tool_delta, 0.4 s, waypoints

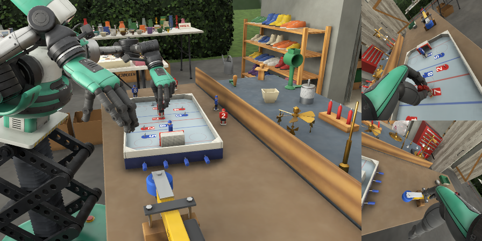R -160 241 580, 0 100 0, 94 1 -35, 96, tips 15 -12 123, 21 106 124, 4 106 125, -13 107 122, -28 104 102. L -86 374 1029, 0 100 -3, -49 2 87, 8, tips 15 -35 124, 24 -57 126, 6 -58 125, -10 -43 56, -22 -42 51. Base. Camera 468, -1 39 92, 100 3 0

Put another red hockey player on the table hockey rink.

R500500500 L500500511500500500492t502481493i498511496m500508496r500501500l501500500 B500500500
